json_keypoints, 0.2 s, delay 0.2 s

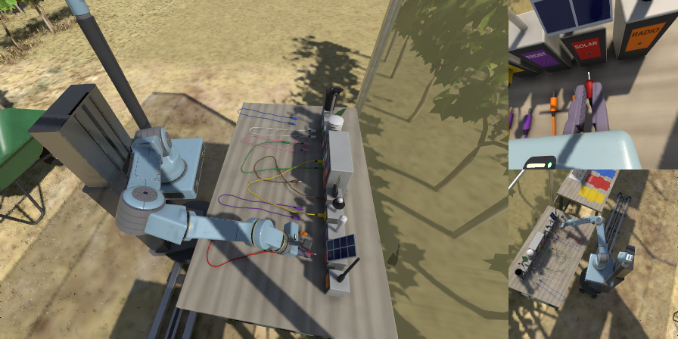R 618 -389 55, 78 -12 -61, -15 -99 1, 10. Camera 492 -643 812, -4 63 -77, 100 0 -6
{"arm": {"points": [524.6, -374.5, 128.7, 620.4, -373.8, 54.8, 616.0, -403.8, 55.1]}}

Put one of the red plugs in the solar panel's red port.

{"arm": {"points": [537.3, -379.6, 129.5, 632.6, -385.3, 56.1, 629.4, -405.0, 56.3]}}
